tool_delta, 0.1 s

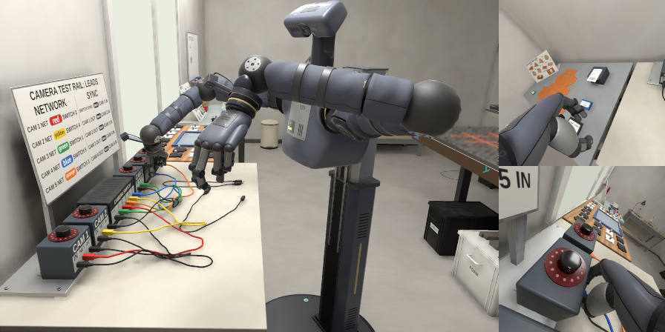R -390 497 1409, -12 99 4, 4 -3 100, 8, tips 12 37 123, 24 59 125, 11 60 125, -10 43 56, -22 42 51. L -68 242 653, -7 100 4, 56 1 83, 33, tips 15 -22 124, 23 -71 125, 6 -71 125, -10 -40 66, -22 -39 59. Base. Camera 544, 0 31 95, 100 -1 0

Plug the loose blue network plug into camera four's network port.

R509493501501501499492t507535481i496481492m495482491r500500499l501499500 L501498501500500500500t500500501i500501500m500500500r500500500l500500499 B500500500
